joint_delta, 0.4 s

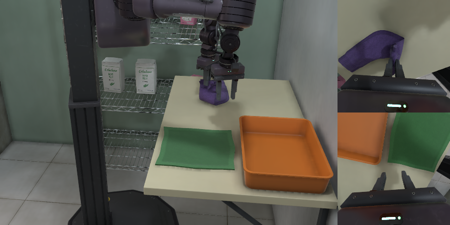R joints 91 38 -110 113 -72 -6 72, 401 -134 933, 0 0 -100, -100 -3 0, 44. L joints 82 39 -111 104 -66 -12 105, 412 159 867, 0 0 -100, -75 -67 0, 7. Torso joints 807. Base. Camera -33 -1386 1531, 16 88 -45, 98 -17 0

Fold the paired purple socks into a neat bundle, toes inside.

R499500500500500499500500 L461497505363542528481498 B500500500
